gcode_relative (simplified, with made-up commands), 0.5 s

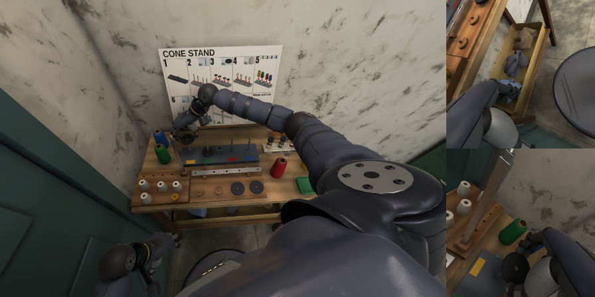R 588 -164 133, 0 0 -100, 48 88 0, 49, tips 15 14 124, 24 78 125, 6 77 125, -10 42 56, -22 42 51. L 267 97 -22, -13 25 -96, -34 90 28, 96, tips 15 12 123, 21 -106 124, 4 -106 125, -13 -107 122, -28 -104 102. Base. Head -33 52. Camera 114 -40 661, 52 -33 -79, -54 -84 0

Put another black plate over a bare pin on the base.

T1 G91 G1 X-0.6 Y-0.9 Z-11.1 A0.0 B0.0 C0.0 S34.0
